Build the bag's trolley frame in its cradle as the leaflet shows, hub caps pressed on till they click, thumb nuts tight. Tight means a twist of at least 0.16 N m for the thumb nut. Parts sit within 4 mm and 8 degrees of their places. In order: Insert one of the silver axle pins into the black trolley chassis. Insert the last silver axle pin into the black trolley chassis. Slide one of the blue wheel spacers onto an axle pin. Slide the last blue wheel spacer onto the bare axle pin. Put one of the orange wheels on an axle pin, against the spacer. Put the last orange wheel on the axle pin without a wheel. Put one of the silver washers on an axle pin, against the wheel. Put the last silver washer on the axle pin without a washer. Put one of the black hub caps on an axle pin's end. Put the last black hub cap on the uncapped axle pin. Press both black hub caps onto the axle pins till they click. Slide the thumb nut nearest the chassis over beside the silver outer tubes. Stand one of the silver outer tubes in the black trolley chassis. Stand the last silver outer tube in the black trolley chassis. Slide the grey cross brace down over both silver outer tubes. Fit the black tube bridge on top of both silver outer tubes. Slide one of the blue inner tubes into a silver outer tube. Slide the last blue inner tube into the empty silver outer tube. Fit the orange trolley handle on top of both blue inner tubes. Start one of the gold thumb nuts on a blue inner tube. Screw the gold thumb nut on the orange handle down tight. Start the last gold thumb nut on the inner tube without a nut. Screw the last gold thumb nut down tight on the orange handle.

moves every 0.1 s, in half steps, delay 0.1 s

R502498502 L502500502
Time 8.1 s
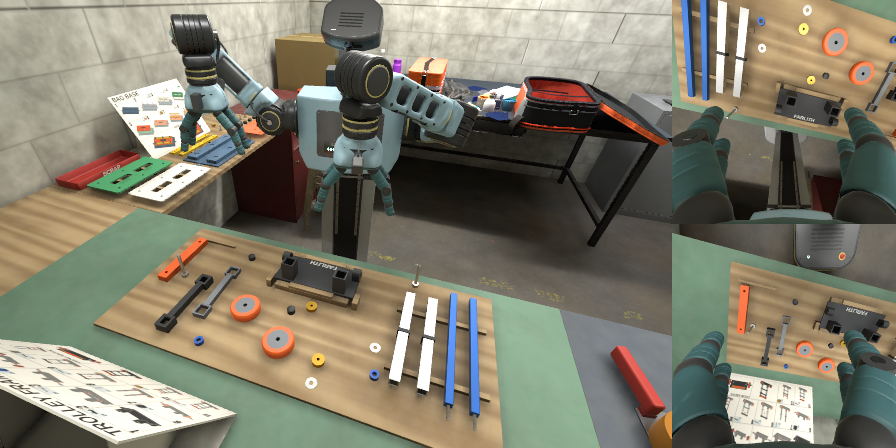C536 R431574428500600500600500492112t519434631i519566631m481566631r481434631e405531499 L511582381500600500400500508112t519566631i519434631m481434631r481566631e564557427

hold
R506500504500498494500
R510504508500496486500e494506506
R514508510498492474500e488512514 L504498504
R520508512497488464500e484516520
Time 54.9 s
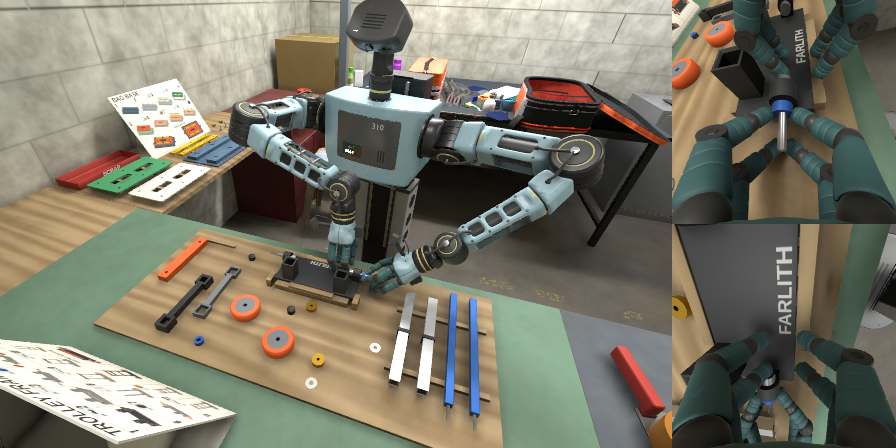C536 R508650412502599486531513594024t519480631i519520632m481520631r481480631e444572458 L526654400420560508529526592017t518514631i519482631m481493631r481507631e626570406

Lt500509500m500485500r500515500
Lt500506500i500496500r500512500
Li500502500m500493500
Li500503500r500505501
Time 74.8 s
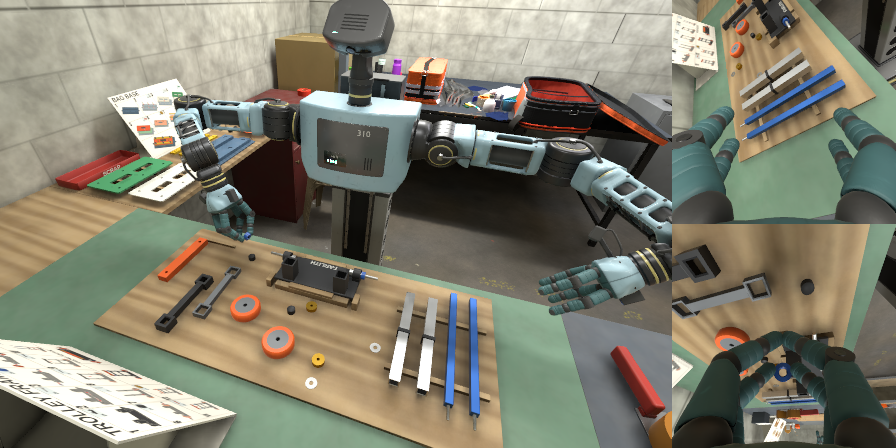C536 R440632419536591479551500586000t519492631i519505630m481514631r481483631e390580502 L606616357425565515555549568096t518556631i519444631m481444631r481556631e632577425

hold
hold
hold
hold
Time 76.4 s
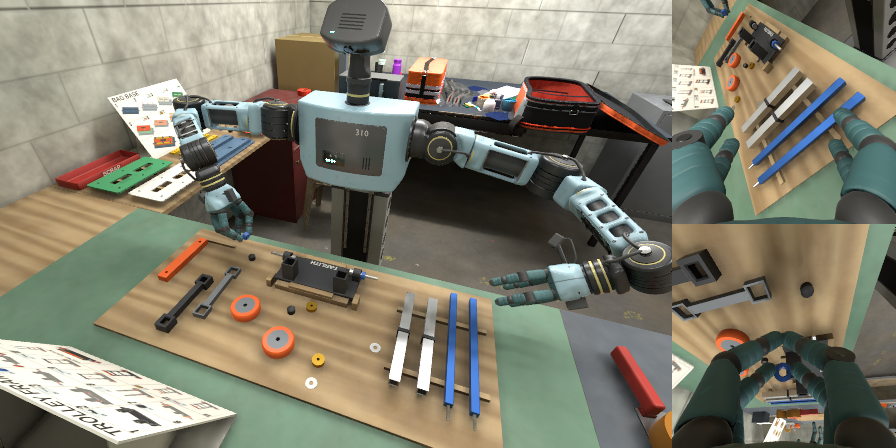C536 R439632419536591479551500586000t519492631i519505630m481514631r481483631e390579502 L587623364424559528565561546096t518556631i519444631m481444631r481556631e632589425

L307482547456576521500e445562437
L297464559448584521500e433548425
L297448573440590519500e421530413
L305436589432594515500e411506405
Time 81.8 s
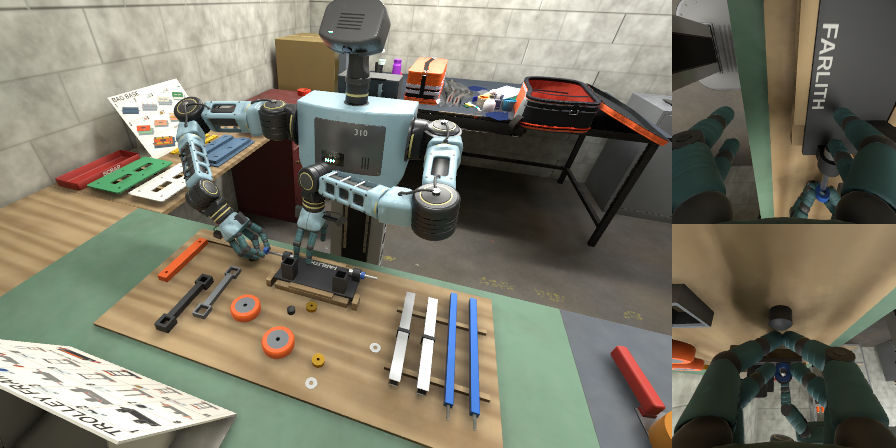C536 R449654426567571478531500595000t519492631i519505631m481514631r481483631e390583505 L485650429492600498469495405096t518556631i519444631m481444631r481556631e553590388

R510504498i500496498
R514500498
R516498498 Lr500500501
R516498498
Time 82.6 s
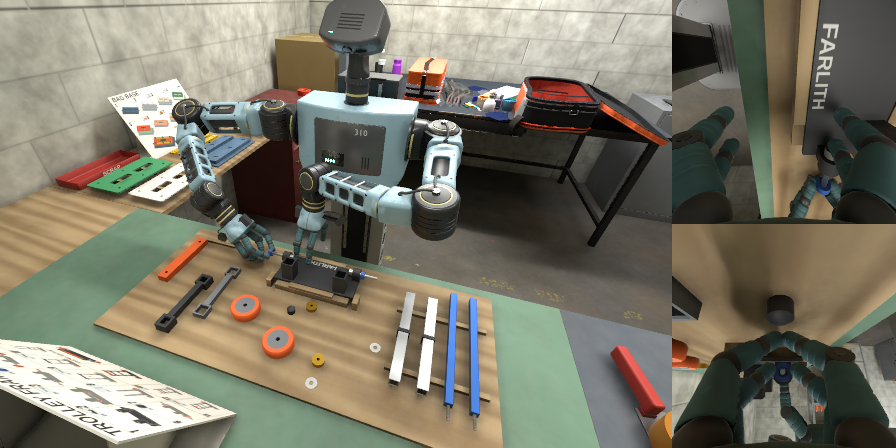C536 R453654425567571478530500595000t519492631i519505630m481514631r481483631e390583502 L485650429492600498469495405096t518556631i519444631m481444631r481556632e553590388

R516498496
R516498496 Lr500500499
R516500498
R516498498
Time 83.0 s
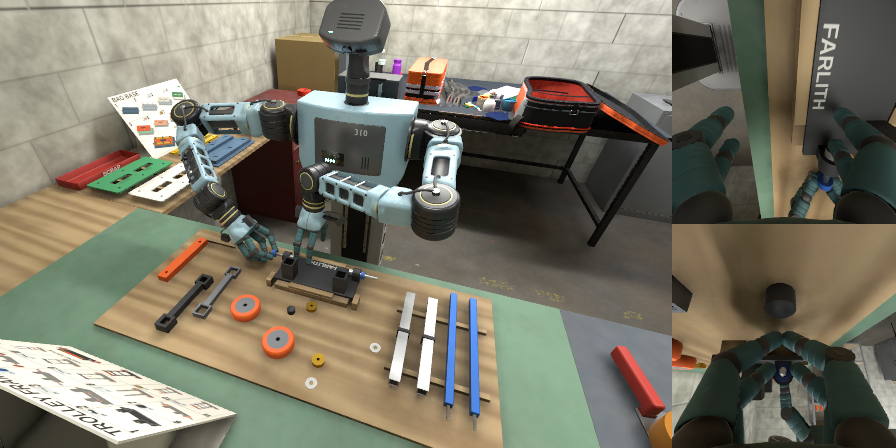C536 R455654424567571478530500595000t519492631i519505630m481514631r481483631e390584500 L485650429492600498469495405096t518556631i519444631m481444631r481556631e552590388

R516498498
R516498496i500497499
R516498496
R516498496 Lr500499500
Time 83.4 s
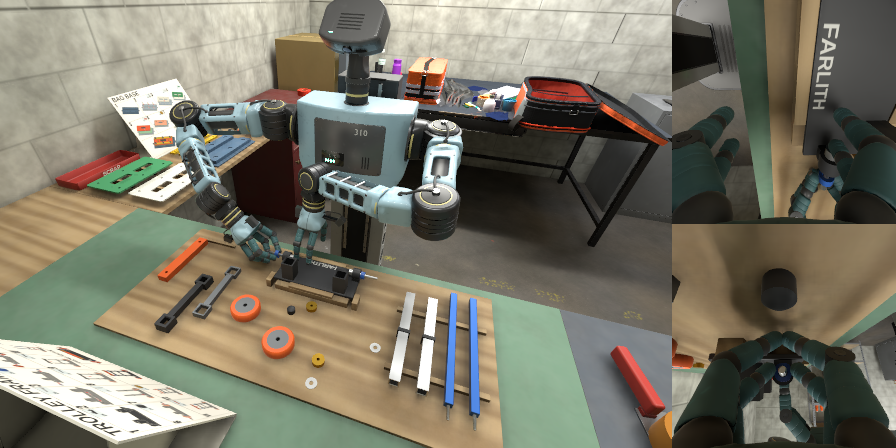C536 R457654423567571479530500595000t519492631i519505630m481514631r481483631e389584498 L485650429492600498469495405096t518556631i519444631m481444631r481556631e552590388

R516498498
R516500498
R516500498
hold
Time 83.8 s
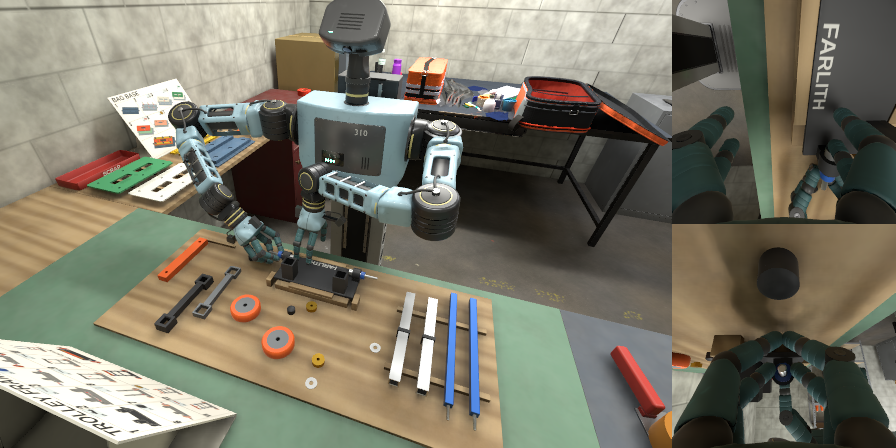C536 R460654423567571478530500595000t519492631i519505631m481514631r481483631e389584496 L485650429492600498469495405096t518556631i519444631m481444631r481556631e552590388

R506498500
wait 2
Rt500501499
Rt500496500i500503500m500499499r500503499 Lr500500501
Rt500489501i500513501m500505500r500497500
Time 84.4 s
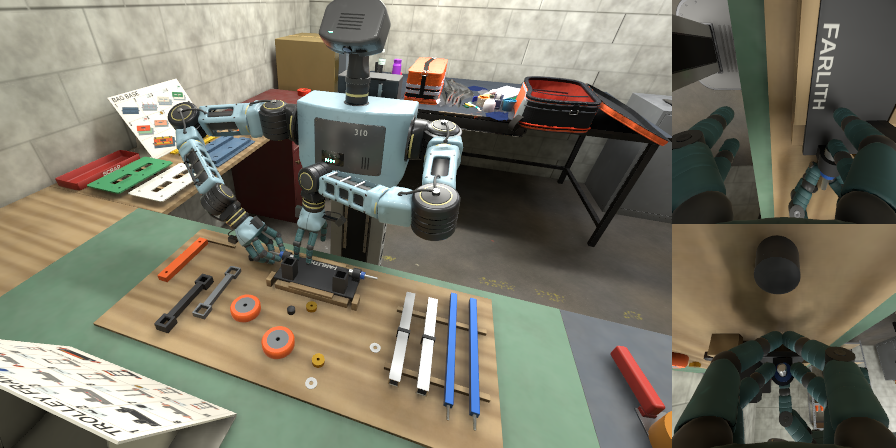C536 R461654422567571478530500595000t519492631i519505631m481514631r481483631e389584496 L485650429492600498469495405096t518556631i519444631m481444631r481556631e552590388

Rt500485501i500518501m500509500r500493500
Ri500515500m500509500r500493499
Rm500506500
Rr500498500
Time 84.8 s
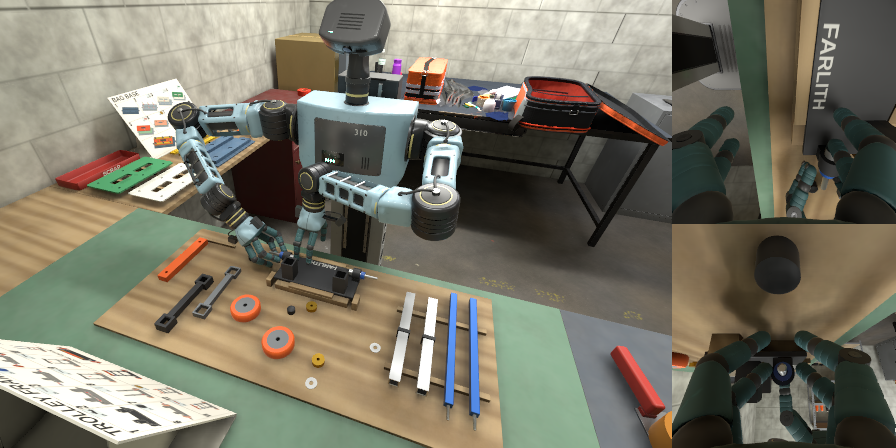C536 R461654422567571478530500595026t519478631i519520631m481522631r481478631e389584496 L485650429492600498469495405096t518556631i519444631m481444631r481556632e552590388

hold
hold
Lr500500499
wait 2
R492482504t500493500i500507500m500506500r500493500
R484462508t500481500i500519500m500518500r500481500
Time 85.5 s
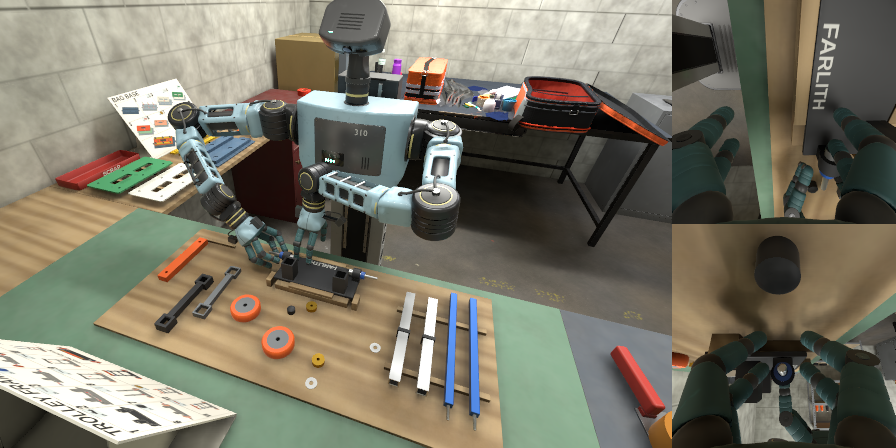C536 R461654422567571478530500595032t519476631i519524631m481525631r481476631e389584496 L485650429492600498469495405096t518556631i519444631m481444631r481556631e552590388

R476432510t500471500i500529500m500529500r500471500
R476410506t500476500i500526500m500526500r500474500
R482400478500500504500t500486499
R489404450500500512500
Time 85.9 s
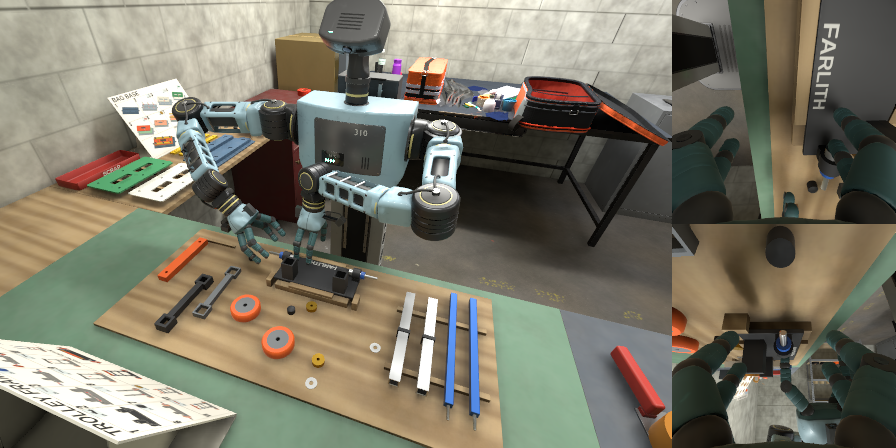C536 R456643423567571478531500595089t519447632i519552632m481552632r481448632e390582502 L485650429492600498469495405096t518556631i519444631m481444631r481556631e552590388

R497430426498498534500
R503456418497496558500 Lr500500501
R505476420497494576500e504464356
R505486426497494584500e522452340
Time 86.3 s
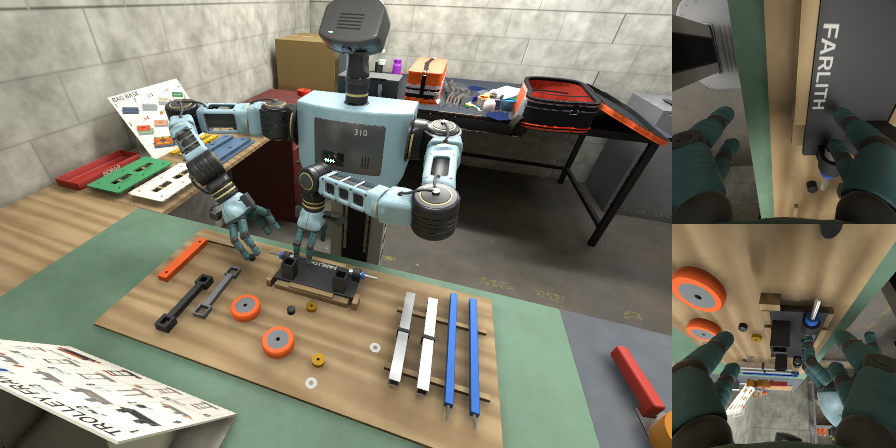C536 R455632412551584479528507596096t519444631i519556631m481556632r481444632e389580492 L485650429492600498469495405096t518556631i519444631m481444631r481556631e553590388

R505492432499494588500
R505494436501492590500
R505498438503492590500
R505502438507492590500e606446342
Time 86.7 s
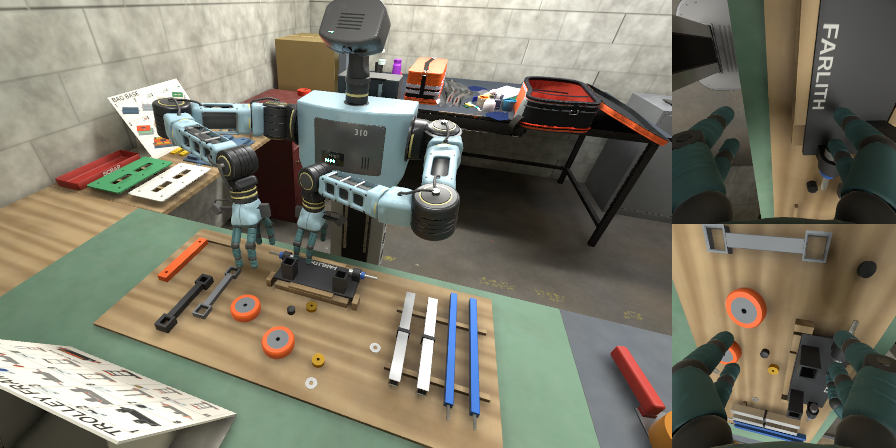C536 R454631400505598481517518597096t519444631i519556631m481556631r481444632e394572465 L485650429492600498469495405096t518556631i519444631m481444631r481556632e552590388

R505508440511492588500
R505512440515492588500 Lr500500499
R503520440519492588500
R501530440521494586500
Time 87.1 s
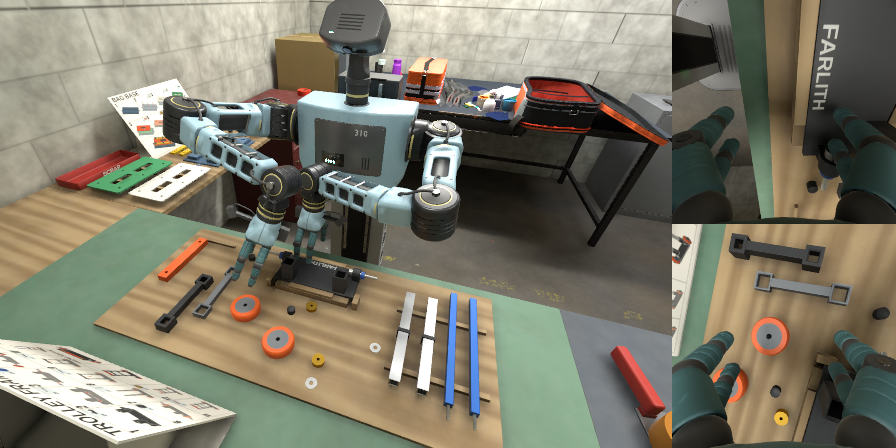C536 R453632389457590488504515599096t519444631i519556631m481556631r481444632e412564440 L485650429492600498469495405096t518556631i519444631m481444631r481556631e552590388

R497544448521496580500
R495556460519496570500
R496560478513496548500
R494554492506496526500
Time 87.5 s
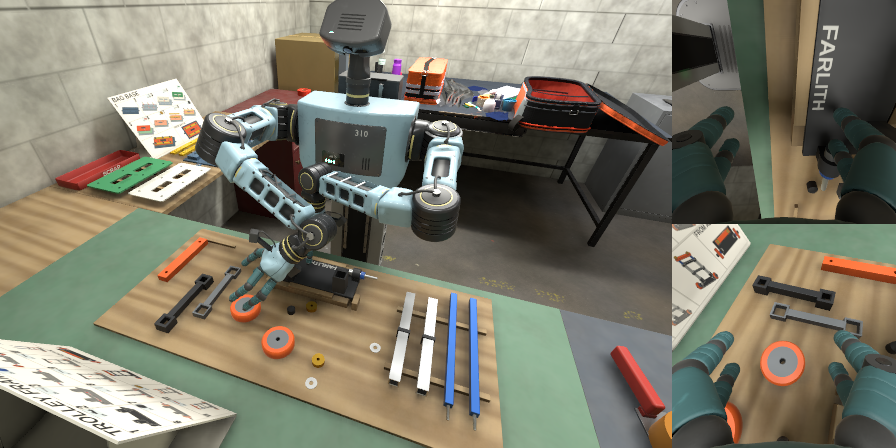C536 R452639381423563497498502600096t519444631i519556631m481556631r481444632e437570425 L485650429492600498469495405096t518556631i519444631m481444631r481556631e552590388

R496538500502498510500
hold
hold
hold
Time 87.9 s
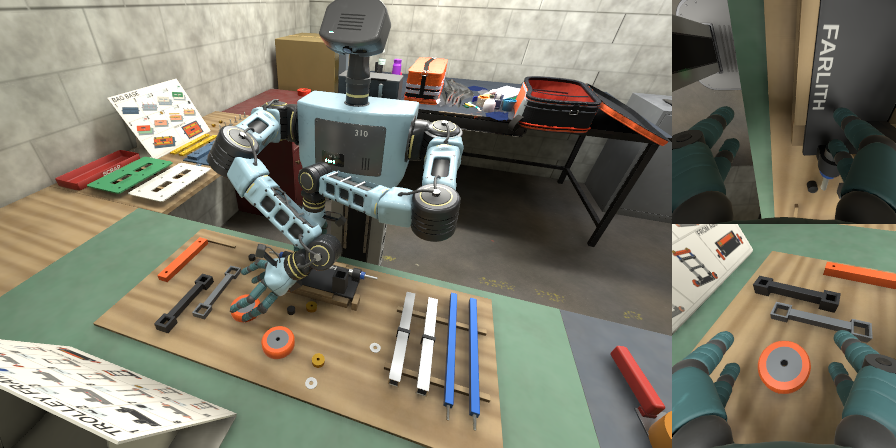C536 R451645380418557498497500600096t519444631i519556631m481556631r481444632e444576423 L485650429492600498469495405096t518556631i519444631m481444631r481556631e552590388

hold
hold
hold
R498500504
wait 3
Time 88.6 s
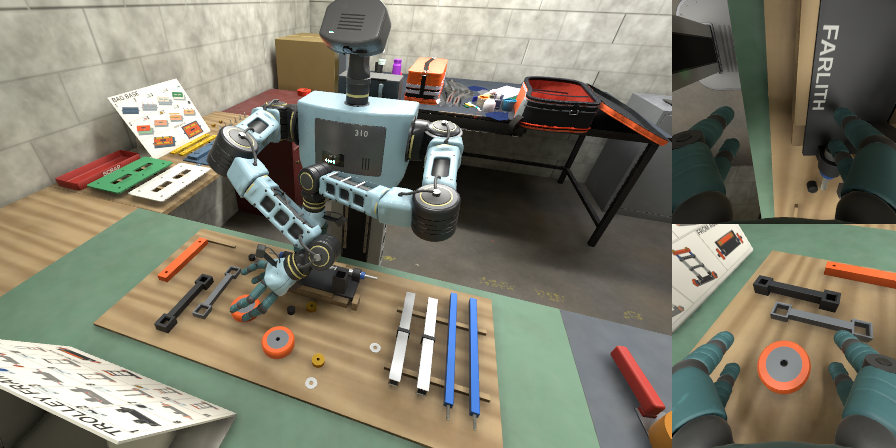C536 R451645380418558498497500600096t519444631i519556631m481556631r481444632e443576423 L485650429492600498469495405096t518556631i519444631m481444631r481556631e552590388

R500498502
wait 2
R492514502t500512500i500488500m500489500r500510500
R486528500
R482540500t500511500i500489500m500490500r500510500
R482542500t500511500i500489500m500490500r500510500e500520500
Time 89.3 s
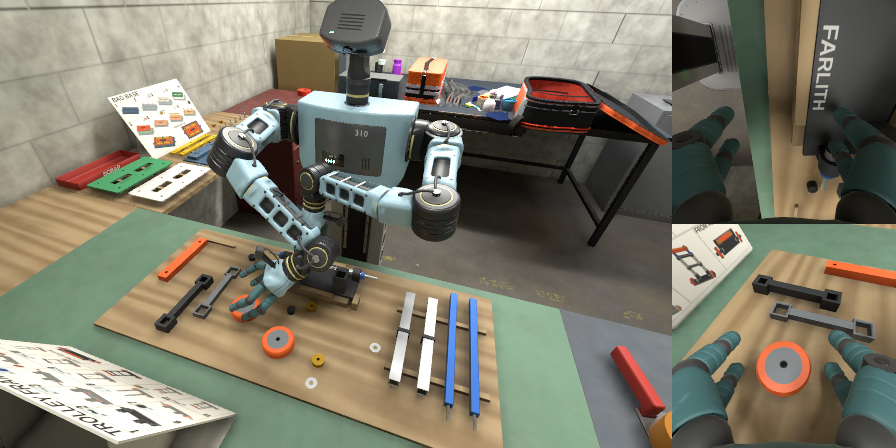C536 R449648380418557498497500600076t519454631i519547631m481548632r481452632e443578423 L485650429492600498469495405096t518556631i519444631m481444631r481556631e552590388

R486534502t500512500i500489500m500489500r500510500e502514500
R490524502t500504500i500490500m500489500r500510500
Rt500504500i500495500m500502500r500498500
Rm500498500r500502500
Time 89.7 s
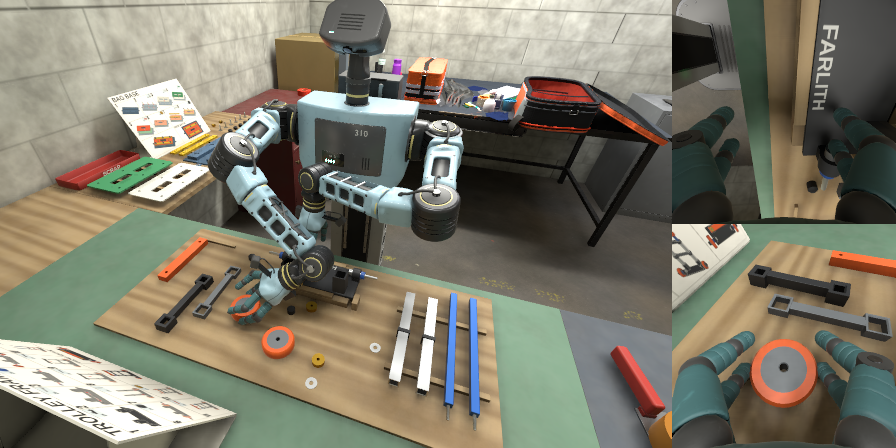C536 R447654380418557498497500600055t519465631i519536631m481541632r481458632e443580423 L485650429492600498469495405096t518556631i519444631m481444631r481556631e552590388

R498502502t500510499i500488498m500486499r500514499
Rt500516496i500476494m500473495r500527495
Rt500520494i500470490m500464491r500536492
Rt500493501i500509501m500492499r500509499
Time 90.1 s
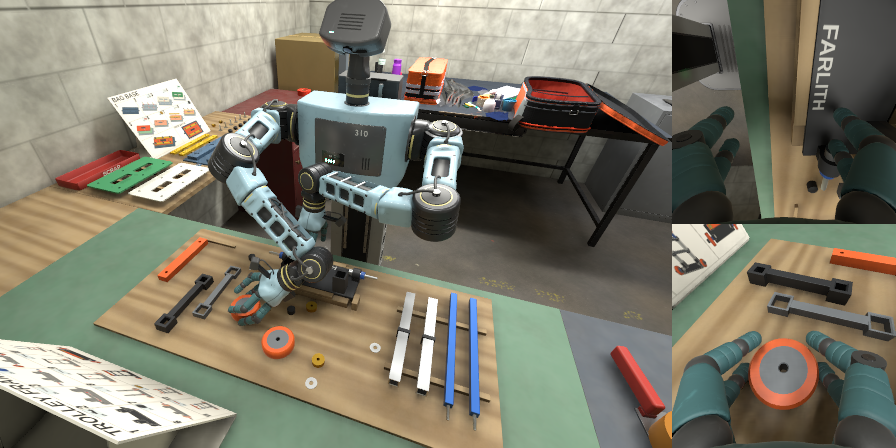C536 R447654380418558498497500600034t519474630i519524630m481540631r481459631e443580423 L485650429492600498469495405096t518556631i519444631m481444631r481556631e552590388

Rm500491499r500510499
Ri500520505m500490499r500512499
Rm500488500r500514500
Rm500486499r500516499
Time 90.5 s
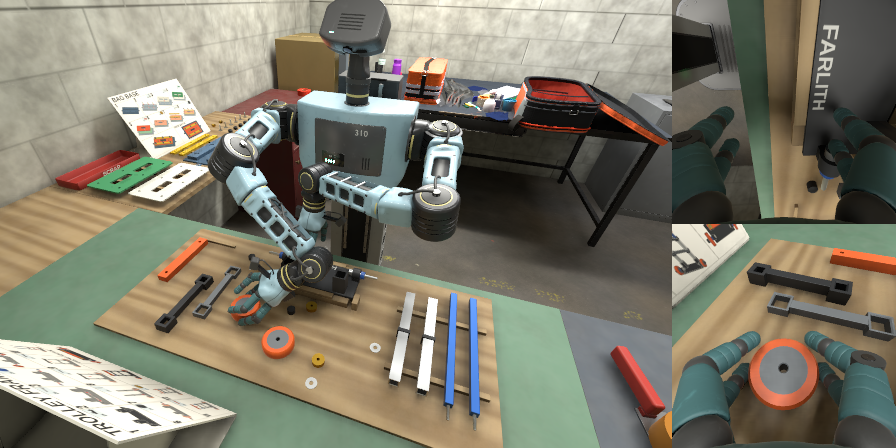C536 R447654380418558498497500600045t519469631i519530631m481541631r481458631e443580423 L485650429492600498469495405096t518556631i519444631m481444631r481556631e552590388

Rm500485499r500517499
Rm500483499r500518498
Rm500482498r500520498
Rm500480498r500521498
Rm500479498r500523497
Rm500477497r500524497
R502488504498500500500m500476497r500525496
R504466508498500498500m500475496r500526496
R502450526494500482500m500473496r500528495
